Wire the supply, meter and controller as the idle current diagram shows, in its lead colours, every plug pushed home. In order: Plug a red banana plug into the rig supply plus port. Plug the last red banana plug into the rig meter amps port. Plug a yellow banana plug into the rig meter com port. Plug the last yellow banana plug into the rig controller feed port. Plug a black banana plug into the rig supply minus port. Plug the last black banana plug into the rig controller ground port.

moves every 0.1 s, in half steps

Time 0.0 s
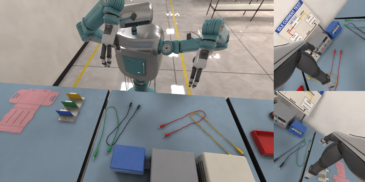C550 R467583373500600500465500406096t515488623i521606624m504606625e424576427 L563607361500600500535500594096t515512623i521394624m504394625e616598424

hold
B502504499
B509514497
B517526494
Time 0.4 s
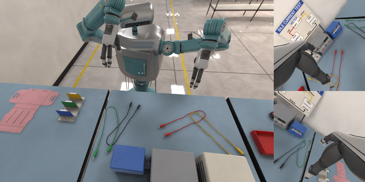C550 R469583371500600500464500407096t515488623i521606624m504606625e425576425 L564606357500600499536500593096t515512623i521394624m504394625e618598421

B524537491
B528544489
B530547488
B529545489
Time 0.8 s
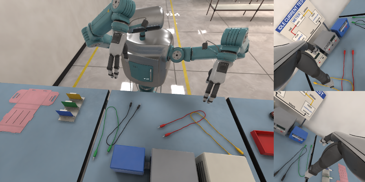C550 R479583352500600500461500408096t515488623i521606624m504606625e436576410 L574607336500600500539500592096t515512623i521394624m504394625e628598400

B525539490
B519529493
B511517496
hold
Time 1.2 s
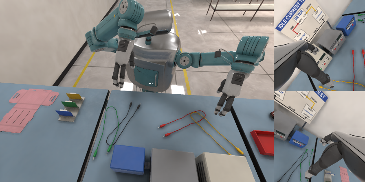C550 R484584342500600500459500409096t515488623i521606624m504606625e444576398 L579607323500600500541500591096t515512623i521394624m504394625e636598384

hold
B500500500
R498510496e498508496 L499510498e498510496
R500528491502500499500e494522492 L501528493502500499500e498528490
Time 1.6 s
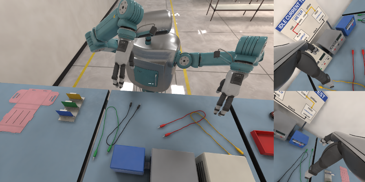C550 R484585342500600500459500409096t515488623i521606624m504606625e443576398 L578608324500600500541500591096t515512623i521394624m504394625e636599384

R498538496e492532491 L498538496e496546486
R498534501e492528492 L498534501e496550486
R502522504e495518498 L501520502e500538489
R504504505498500501500 L503504503498500501500e501516497
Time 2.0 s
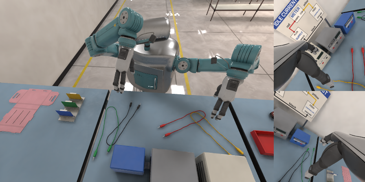C550 R484591342500600500459501409096t515488623i521606624m504606625e442582397 L578614323500600500541500591096t515512623i521394624m504394625e635608381

hold
L501500502500500500500
hold
R499502498
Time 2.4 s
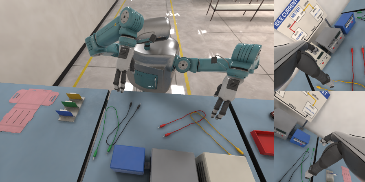C550 R484591342500600500459500409096t515488623i521606624m504606625e442582397 L578614324500600500541500591096t515512623i521394624m504394625e635608381

L496502502500504500500t500496501i500505501m500505500
L489506500500516500500t500490501i500510501m500511500
L479516496499532498500t500489501i500512501m500512500
L469528494499548498500t500488500i500512500m500512500
